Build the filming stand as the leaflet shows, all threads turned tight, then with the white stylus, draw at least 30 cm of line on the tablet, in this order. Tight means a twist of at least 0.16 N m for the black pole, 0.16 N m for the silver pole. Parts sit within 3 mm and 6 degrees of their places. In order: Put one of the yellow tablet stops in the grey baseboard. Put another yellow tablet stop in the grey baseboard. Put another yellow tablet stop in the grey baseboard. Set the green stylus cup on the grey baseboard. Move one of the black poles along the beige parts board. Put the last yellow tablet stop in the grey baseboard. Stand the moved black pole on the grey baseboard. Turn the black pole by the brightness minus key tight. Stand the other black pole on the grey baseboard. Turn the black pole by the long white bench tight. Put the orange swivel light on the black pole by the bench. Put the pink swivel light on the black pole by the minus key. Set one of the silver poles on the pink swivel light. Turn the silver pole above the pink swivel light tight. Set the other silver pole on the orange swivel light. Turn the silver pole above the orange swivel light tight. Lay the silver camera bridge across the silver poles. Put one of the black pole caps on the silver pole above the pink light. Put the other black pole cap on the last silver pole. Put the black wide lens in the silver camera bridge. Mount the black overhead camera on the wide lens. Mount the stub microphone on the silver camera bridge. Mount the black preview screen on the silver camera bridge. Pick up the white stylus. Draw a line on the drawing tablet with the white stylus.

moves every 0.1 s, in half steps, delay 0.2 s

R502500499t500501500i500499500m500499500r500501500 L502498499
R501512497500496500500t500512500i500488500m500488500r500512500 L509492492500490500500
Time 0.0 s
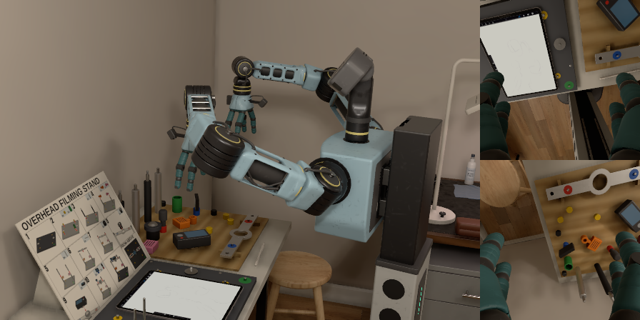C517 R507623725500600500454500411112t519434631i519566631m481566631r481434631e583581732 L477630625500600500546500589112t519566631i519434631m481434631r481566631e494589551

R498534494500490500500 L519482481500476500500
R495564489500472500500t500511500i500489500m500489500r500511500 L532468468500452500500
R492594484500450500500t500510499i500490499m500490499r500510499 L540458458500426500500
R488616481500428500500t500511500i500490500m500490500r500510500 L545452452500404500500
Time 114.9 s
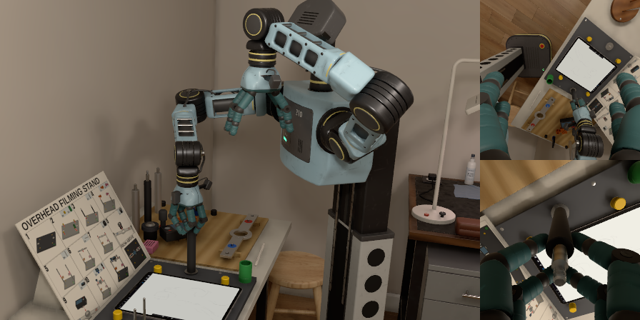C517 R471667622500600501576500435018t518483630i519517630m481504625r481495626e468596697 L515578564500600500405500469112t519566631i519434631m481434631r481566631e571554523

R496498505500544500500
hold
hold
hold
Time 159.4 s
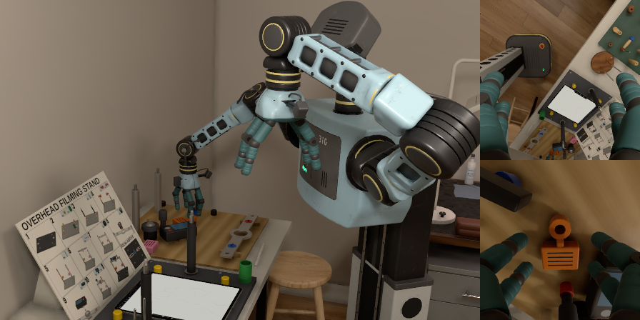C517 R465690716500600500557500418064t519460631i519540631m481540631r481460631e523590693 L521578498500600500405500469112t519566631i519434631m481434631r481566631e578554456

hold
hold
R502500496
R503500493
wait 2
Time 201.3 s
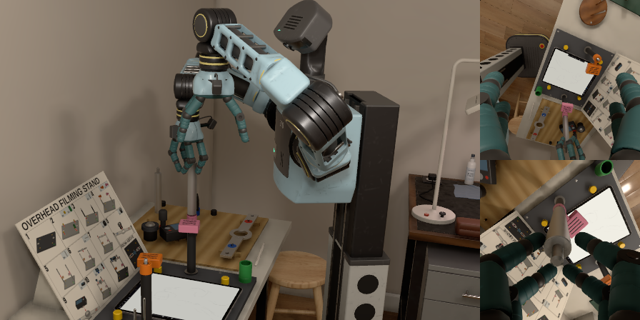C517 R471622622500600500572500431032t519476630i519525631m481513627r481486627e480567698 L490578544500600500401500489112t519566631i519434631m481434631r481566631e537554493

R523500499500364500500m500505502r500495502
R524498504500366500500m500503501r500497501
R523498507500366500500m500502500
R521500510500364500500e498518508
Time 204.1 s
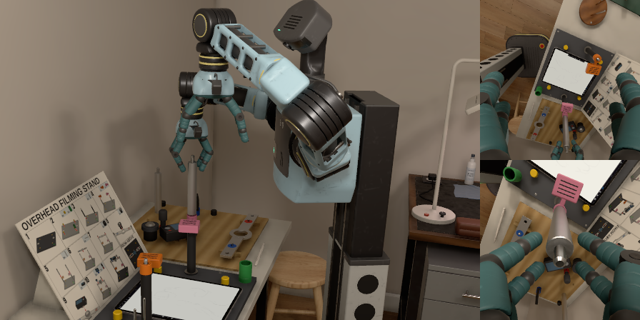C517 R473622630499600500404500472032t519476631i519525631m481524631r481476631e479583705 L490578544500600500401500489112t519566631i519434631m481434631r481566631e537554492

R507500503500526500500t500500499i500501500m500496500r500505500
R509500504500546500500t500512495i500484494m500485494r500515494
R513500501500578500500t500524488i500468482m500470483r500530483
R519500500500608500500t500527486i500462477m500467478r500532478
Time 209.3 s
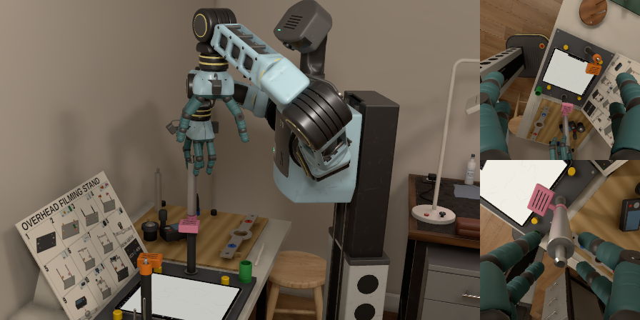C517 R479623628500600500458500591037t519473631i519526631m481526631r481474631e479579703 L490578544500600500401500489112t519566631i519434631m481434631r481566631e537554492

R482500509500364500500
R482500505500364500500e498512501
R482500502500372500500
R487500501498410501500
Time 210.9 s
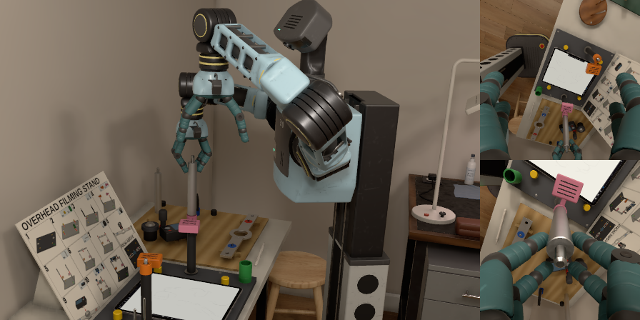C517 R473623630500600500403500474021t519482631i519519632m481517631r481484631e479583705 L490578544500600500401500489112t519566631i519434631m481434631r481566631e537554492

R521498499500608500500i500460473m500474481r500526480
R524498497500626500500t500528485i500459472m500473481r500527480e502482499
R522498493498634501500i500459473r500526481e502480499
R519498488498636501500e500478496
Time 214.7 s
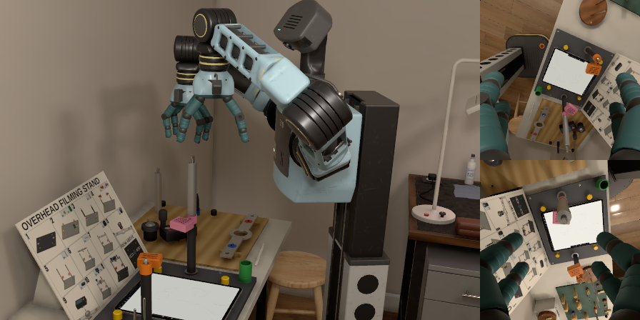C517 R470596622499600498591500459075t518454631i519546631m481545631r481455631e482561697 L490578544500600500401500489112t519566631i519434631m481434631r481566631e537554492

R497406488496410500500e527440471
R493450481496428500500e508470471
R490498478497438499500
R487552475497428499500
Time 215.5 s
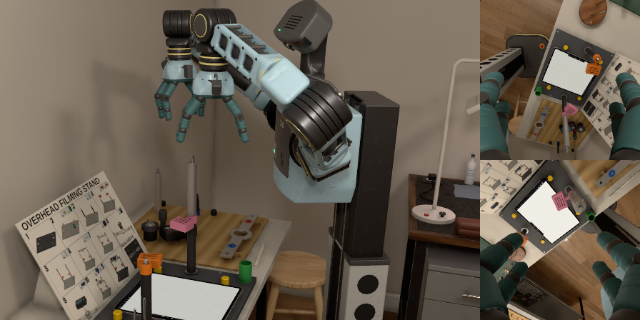C517 R467586616505600495578499562076t518454631i519546631m481546631r481454631e482554689 L490578544500600500401500489112t519566631i519434631m481434631r481566631e537554493

R496636486497378495500e468576487
R497638488497376495500e472574478
R497638488498376494500e475574476
R498638489498376494500e479572471
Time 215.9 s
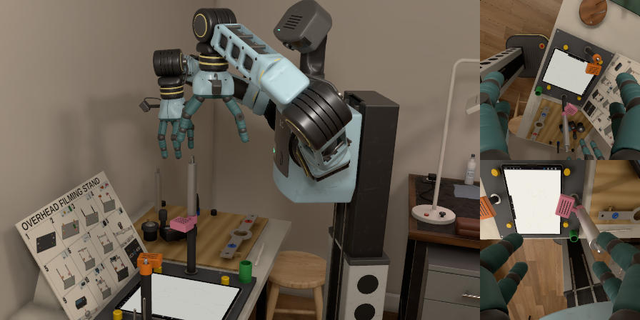C517 R466606613511599498526499596076t518454631i519546631m481546631r481454631e475568688 L490578544500600500401500489112t519566631i519434631m481434631r481566631e537554492

R499638491501378494500e483568470
R500634496502388496500e487564468
R501626497502402499500e491558470
R502602499502430499500e494542480
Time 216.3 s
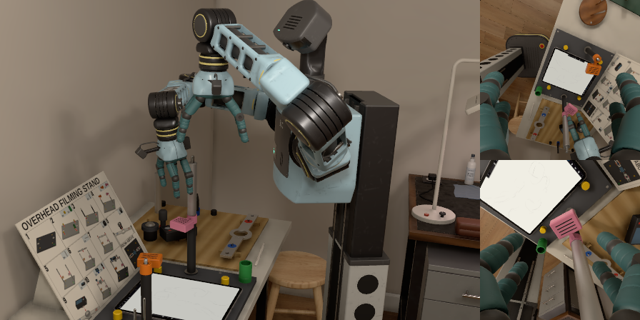C517 R465631611514599507453500588076t518454631i519546631m481546632r481454631e471581682 L490578544500600500401500489112t519566631i519434631m481434631r481566631e537554492

R503576501500456500500
R501542502
hold
hold
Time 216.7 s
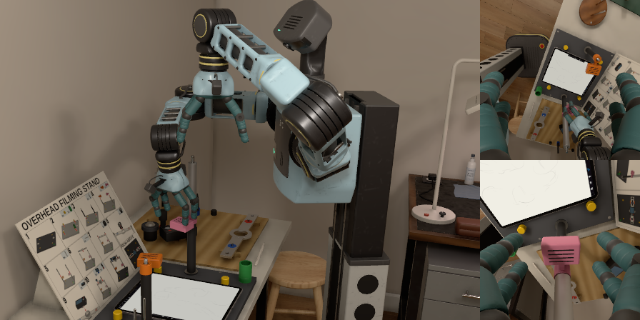C517 R465651610510598515417500555076t518454631i519546631m481546632r481454631e469589678 L490578544500600500401500489112t519566631i519434631m481434631r481566631e537554492

hold
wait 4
R500498504
hold
hold
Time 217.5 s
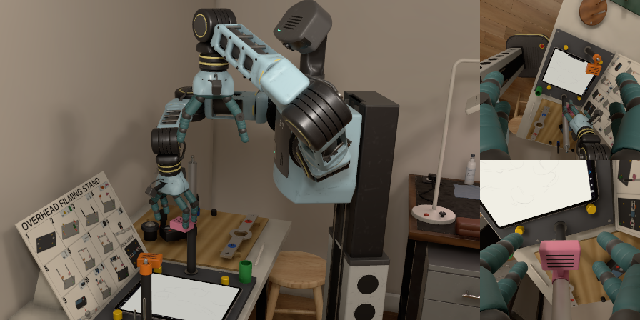C517 R465653610509598515416500555076t518454631i519546631m481546632r481454631e469590678 L490578544500600500401500489112t519566631i519434631m481434631r481566631e537554493

hold
R503518501500498500500
R504536500500496500500
R510542496
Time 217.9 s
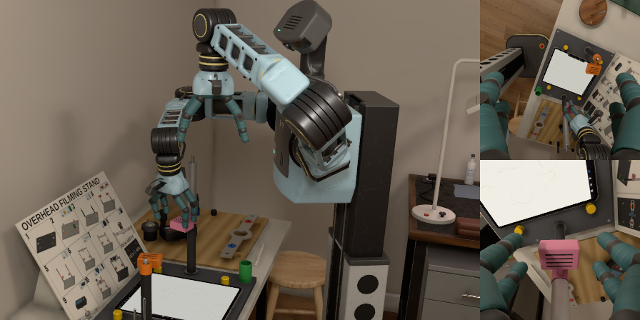C517 R464652611509599514416500555076t518454631i519546631m481546632r481454631e469590678 L490578544500600500401500489112t519566631i519434631m481434631r481566631e537554493

R514532496500494500500
R530518491500478500500
R541508486500458500500
R542502488500454500500
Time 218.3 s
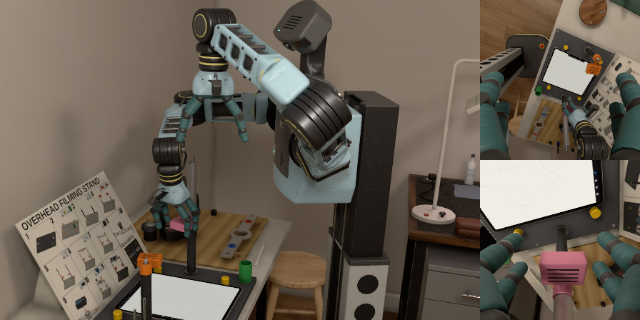C517 R466659610509598515414500552076t518454631i519546631m481546632r481454631e469593677 L490578544500600500401500489112t519566631i519434631m481434631r481566631e537554493

R531498492500462500500
R518498498498476501500
hold
R498496504
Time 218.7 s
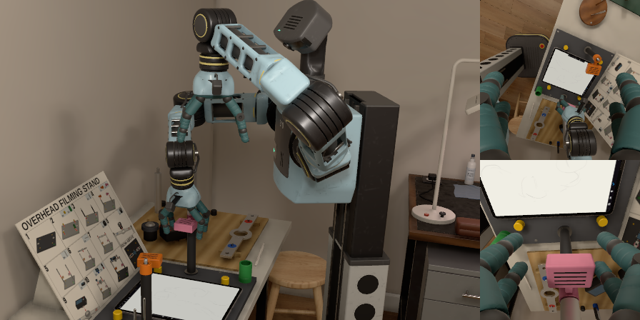C517 R472659608505598517404500529076t518454631i519546631m481546631r481454631e469593674 L490578544500600500401500489112t519566631i519434631m481434631r481566631e537554493

R492494505
R492494505
hold
hold
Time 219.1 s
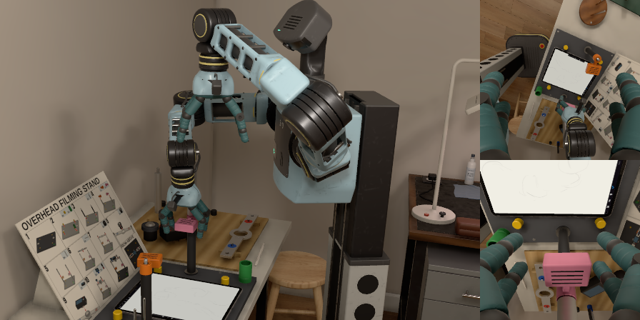C517 R471659608504599517404500526076t518454631i519546631m481546631r481454631e469593674 L490578544500600500401500489112t519566631i519434631m481434631r481566631e537554493

hold
R501474502t500506500i500494500m500495500r500505500
R501444502t500512500i500488500m500489500r500511500
R498406504500502500500t500512500i500488500r500511500
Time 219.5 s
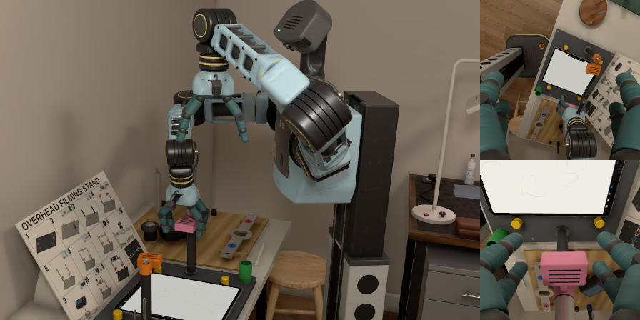C517 R471659608504599517404500526076t518454631i519546631m481546631r481454631e469592675 L490578544500600500401500489112t519566631i519434631m481434631r481566631e537554493

R493380507500504500500t500511500i500488500m500489500r500511500
R482362516499506498500t500505500i500495500m500496500r500505500
R471356525497508499500t500504500i500495500m500495500r500505500e512422526
R458360539497510499500t500503500i500495499m500495499r500505499e518416536
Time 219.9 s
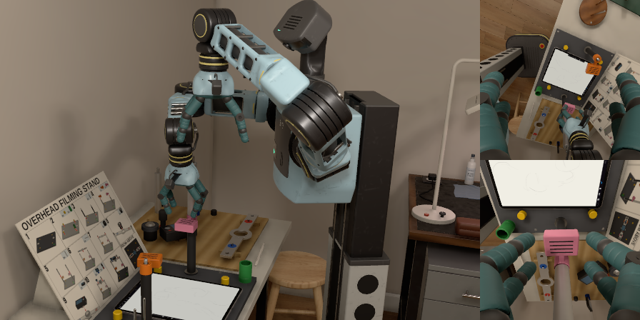C517 R470642608504599516404500528049t518468631i519533631m481535632r481466631e469586676 L490578544500600500401500489112t519566631i519434631m481434631r481566631e537554492

R445366552498512501500t500512498i500481496m500481496r500519496e528406544
R434378568498512501500t500505500i500493499m500493499r500508499e533416548
R426392581498512501500t500498500i500503500m500501500r500498500e538428552
R421410595497512502500i500509502e540440555
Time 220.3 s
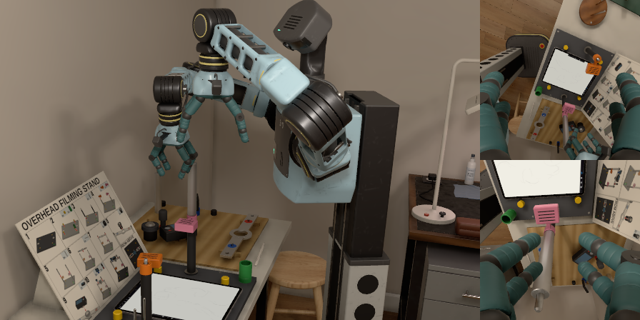C517 R462618615505599514406500533031t518475630i519523630m481525630r481476630e472572682 L490578544500600500401500489112t519566631i519434631m481434631r481566631e537554492

R419426607497512502500m500506501e538458556
R419444618497512502500e535474558
R423460628497514502500e534484557
R428478636498514504500e532496558
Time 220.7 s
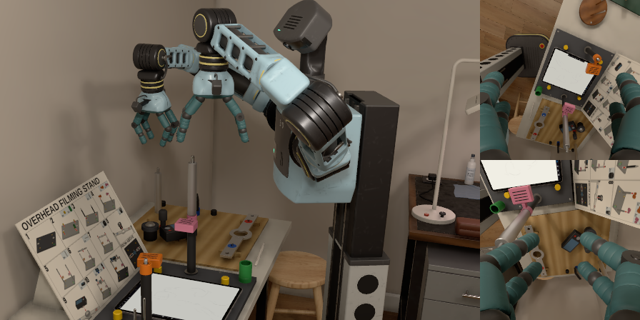C517 R448603632505599511408501540042t518471631i519529631m481529631r481471631e479561692 L490578544500600500401500489112t519566631i519434631m481434631r481566631e537554492

R436492641498512504500
R443506645499512503500
R452518647499512503500
R463530650499514503500
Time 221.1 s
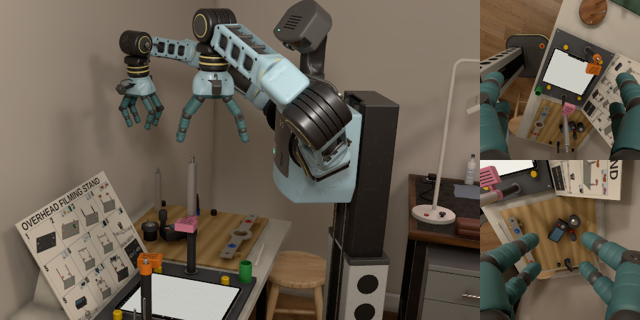C517 R436599655505600508412501547043t518471631i519530631m481529631r481470631e485560702 L490578544500600500401500489112t519566631i519434631m481434631r481566631e537554492

R470538650499514503500
R480548648499514503500e538536556
R489556647499512503500e541534552
R499564643499512503500
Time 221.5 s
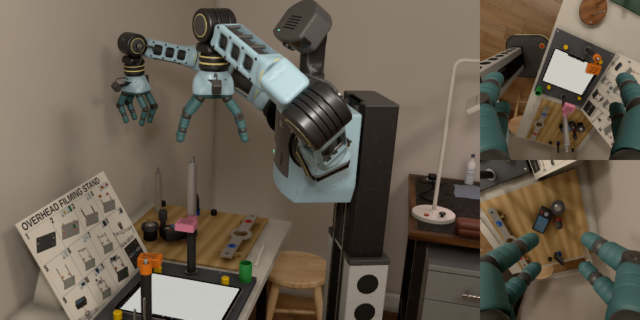C517 R429603681505600505416501554043t518471631i519530631m481530631r481470631e491566713 L490578544500600500401500489112t519566631i519434631m481434631r481566631e537554492

R507570641499512503500
R513576636499512503500
R520582632499512503500
R526590626499514503500
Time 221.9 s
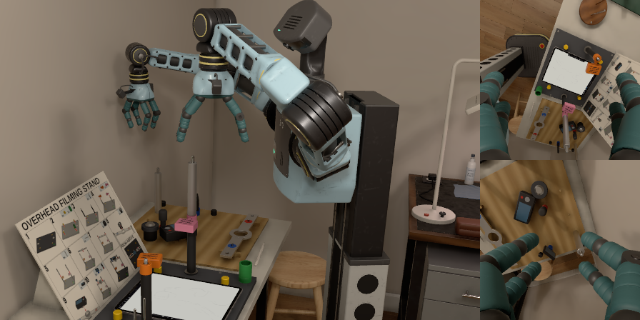C517 R429614706504600503420501560043t518471631i519530631m481530631r481470631e498573722 L490578544500600500401500489112t519566631i519434631m481434631r481566631e537555492

R530596618498514504500
R535602611498512504500
R537608600499512503500
R537616583499510503500
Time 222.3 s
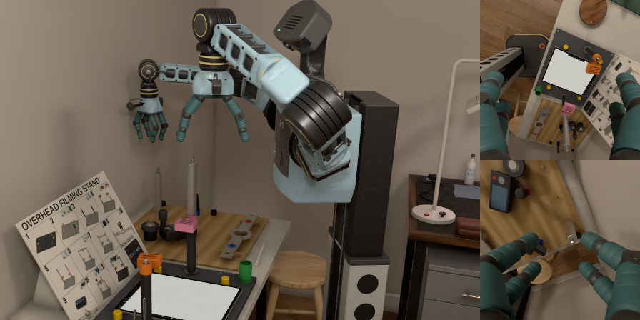C517 R433630727502600501425501567043t518471631i519530631m481530631r481470631e507581729 L490578544500600500401500489112t519566631i519434631m481434631r481566631e537554493

R532616565499508503500
R522602543499506503500
R515578524501504502500
R508546509
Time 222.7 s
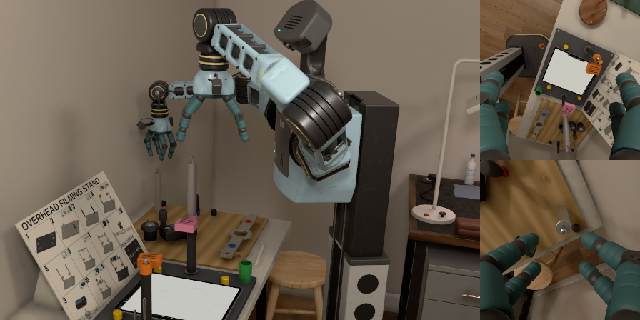C517 R439651742501600500429501571043t518471631i519530631m481530631r481470631e513587732 L490577544500600500401500489112t519566631i519434631m481434631r481566631e537554493

hold
hold
hold
hold
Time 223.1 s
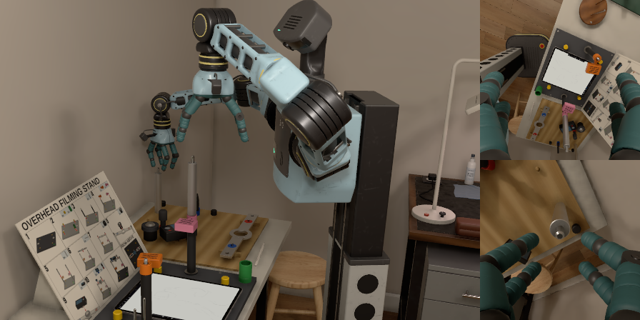C517 R440659744501600500430500572043t518471631i519530631m481530631r481470631e514589732 L490578544500600500401500489112t519566631i519434631m481434631r481566631e537554493

hold
R502498496
R501498494
hold
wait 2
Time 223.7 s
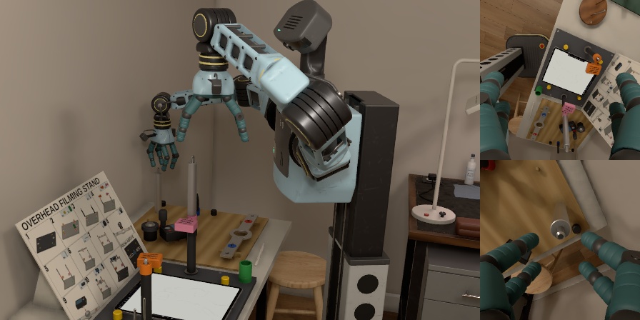C517 R440659744501600500430500572043t518471631i519530631m481530631r481470631e514589733 L490578544500600500401500489112t519566631i519434631m481434631r481566631e537554493

hold
R502522499
R500544500
R500552500499500503500
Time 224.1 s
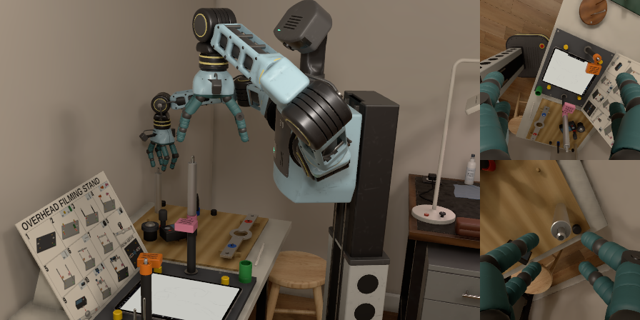C517 R440659743500600500430500572043t518471631i519530631m481530631r481470631e514589732 L490578544500600500401500489112t519566631i519434631m481434631r481566631e537554493

R500542500
R502524499
hold
hold
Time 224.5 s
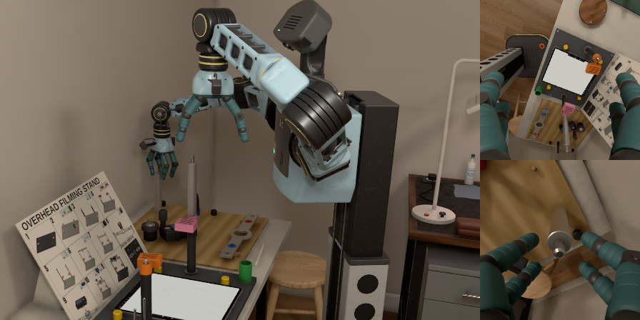C517 R439667744500600500430500572043t518471631i519530631m481530631r481470631e512590732 L490578544500600500401500489112t519566631i519434631m481434631r481566631e537554493

hold
hold
R502500499t500511500i500488500m500488500r500511500
hold
Rt500511500i500487500m500488500r500511500
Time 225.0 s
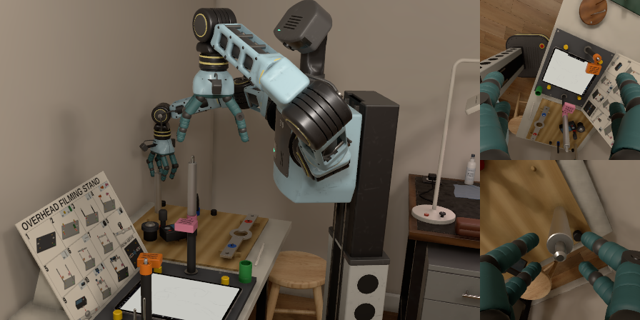C517 R439668744499600500430500572042t518471631i519530631m481529631r481470631e512590732 L490578544500600500401500489112t519566631i519434631m481434631r481566631e537554493

Rt500505500i500494500m500495500r500510500
Rt500499500i500499499m500495500r500504500
Ri500500499m500495500r500504500
Rt500506498i500489496m500492497r500507497
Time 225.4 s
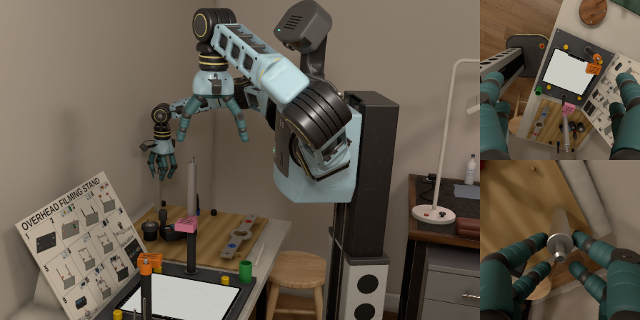C517 R439668744499600500430500572022t518481631i519519632m481517631r481483631e512590732 L490578544500600500401500489112t519566631i519434631m481434631r481566631e537554493

R502496499t500519493i500472488m500477488r500523489
R501476497t500528487i500460476m500466477r500535478
R502452492t500530484i500457471m500468476r500532476
R500432469500494500500t500527486i500460475m500474482r500526482
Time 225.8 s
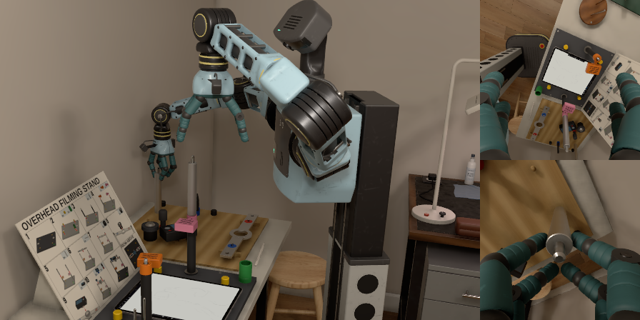C517 R439668744500600500430500572019t518482631i519517631m481506627r481494627e512590732 L490578544500600500401500489112t519566631i519434631m481434631r481566631e537554493

R498424442500488500500t500521491i500467482m500481489r500518489
R496422408500478500500t501519492i500469484m500483491r500516491
R493422381502470499500t501522490i500465481m500479488r500520488
R492424365502462499500t500525488i500462477m500476484r500524484e480478491
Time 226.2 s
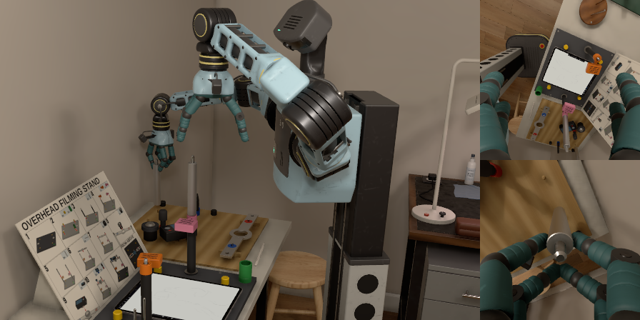C517 R439657738499600500427499569018t518483630i519517631m481505627r481495627e514589733 L490577545500600500401500489112t519566631i519434631m481434631r481566631e537554493

R492428358499458498500t500527486i500458473m500473480r500527481e469472484
R493434355499456498500t500528484i500457470m500472478r500529478
R493436355499456498500
R494436352499456498500t500528485
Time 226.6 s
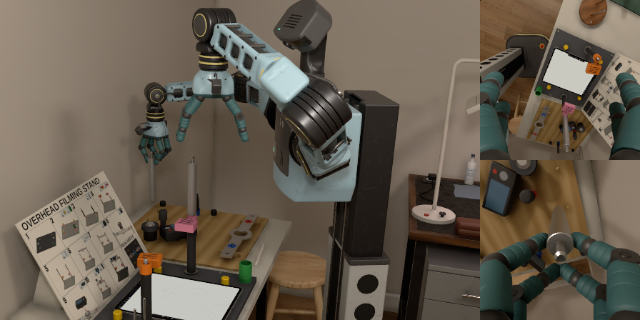C517 R436645715499600501414499551018t518483630i519517631m481505627r481495627e512586732 L490578544500600500401500489112t519566631i519434631m481434631r481566631e537554492

R494438352497456499500
R492440351497456499500
R494442352498456501500e431460444
R492442351498454501500e429456434
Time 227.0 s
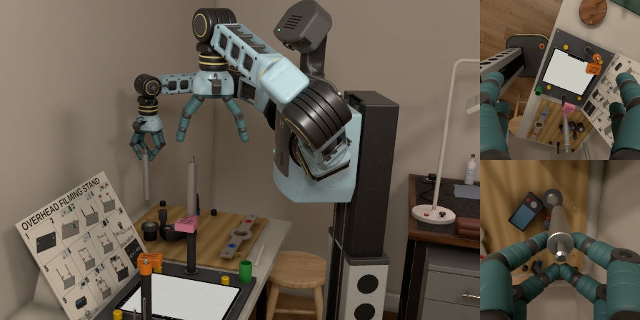C517 R435634690500600501404500527017t519484630i519517631m481505627r481495627e503581727 L490578544500600500401500489112t519566631i519434631m481434631r481566631e537554493

R492442351500454500500e430456424
R492444351499454498500e431460414
R494446352499456498500
R494446352497456499500
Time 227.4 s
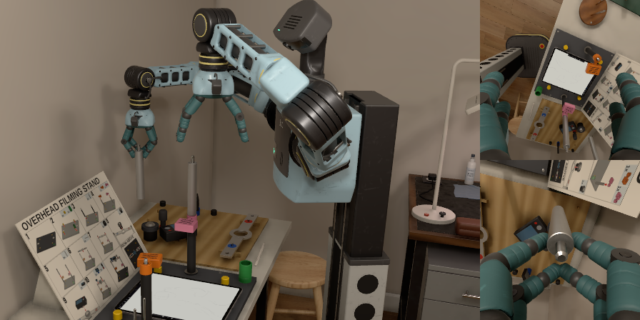C517 R432624664499600501400499500017t519484630i519517631m481505627r481495627e491574717 L490578544500600500401500489112t519566631i519434631m481434631r481566631e537554493

R494446352498456501500
R493448355498458501500
R494452364498464501500
R497460388498474501500e476478399
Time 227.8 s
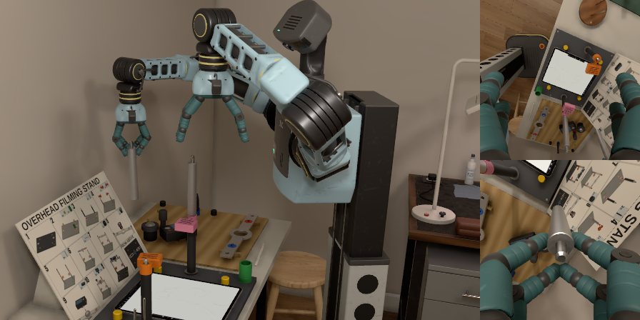C517 R430615639500600501404500473017t519484630i519517631m481505627r481495627e480568700 L490578544500600500401500489112t519566631i519434631m481434631r481566631e537554493

R498470418498484501500
R499482453
hold
hold
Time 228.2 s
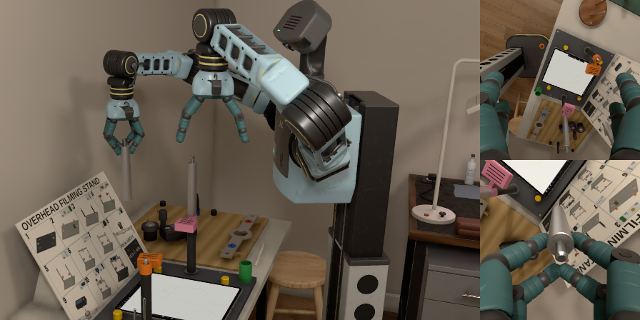C517 R429609621500600501409501460017t519484630i519517631m481505627r481495627e475564682 L490578544500600500401500489112t519566631i519434631m481434631r481566631e537554493

hold
hold
hold
hold
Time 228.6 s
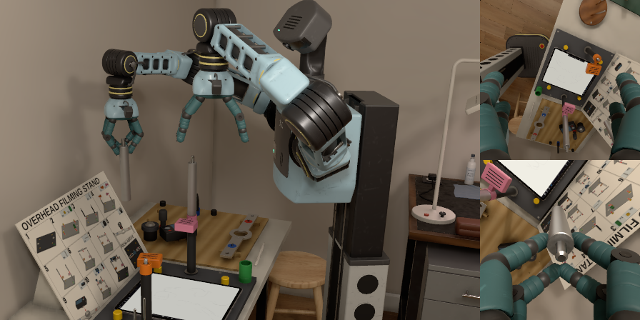C517 R429608618500600501409500459017t519484630i519517631m481505627r481495627e474563679 L490578544500600500401500489112t519566631i519434631m481434631r481566631e537554492

R502498503
R503498505
hold
hold
hold
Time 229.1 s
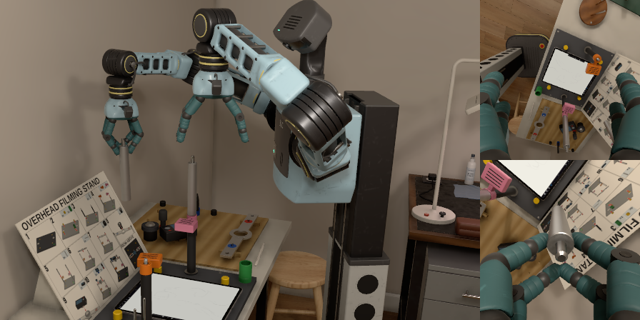C517 R429608619500600501409500459017t519484630i519517631m481505627r481495627e474564679 L490578544500600500401500489112t519566631i519434631m481434631r481566631e537554492

hold
B498506500
B495515500
B491527499
B487537499
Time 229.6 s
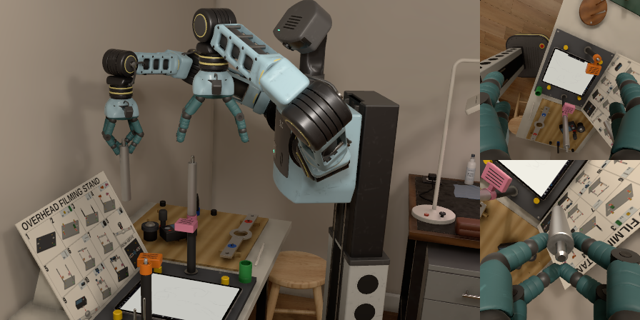C517 R429608618500600500409500459017t519484630i519517631m481505627r481495627e475563679 L490578544500600500401500489112t519566631i519434631m481434631r481566631e537554492

B484546500
B482552500
B480556500
B479558499
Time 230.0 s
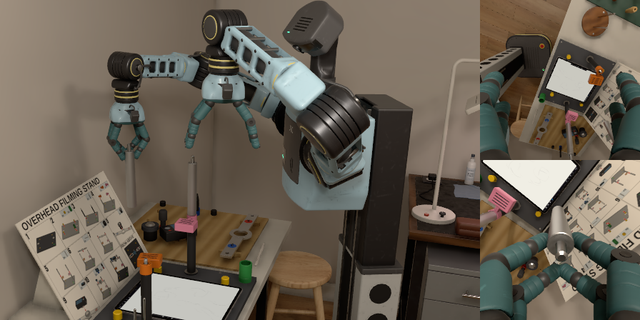C517 R436608604500600500409500459017t519484630i519517631m481505627r481495627e482563665 L497578530500600500401500489112t519566631i519434631m481434631r481566631e544555477

B480558499
Rt500527486i501457469 B481555500
B482551500
R500500504 B484545500
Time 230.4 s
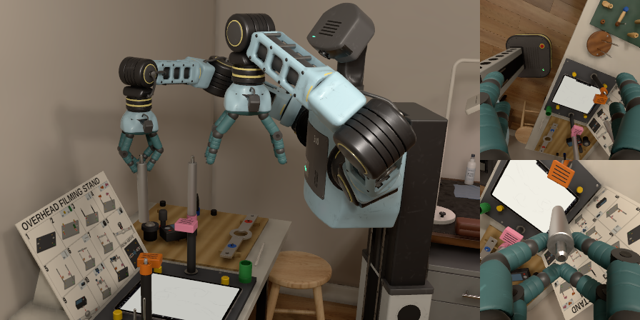C517 R447608581500600501409500459017t519484630i519517631m481505627r481495627e493563641 L508578506500600500401500489112t519566631i519434631m481434631r481566631e555554454

B487537499
B491527500
B495516500
hold
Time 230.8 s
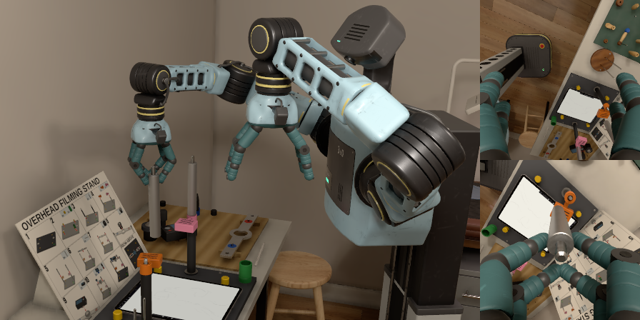C517 R456608561500600501409500459017t519483630i519517631m481505627r481495627e502564623 L517578486500600501401500489112t519566631i519434631m481434631r481566631e563554436

hold
hold
hold
hold
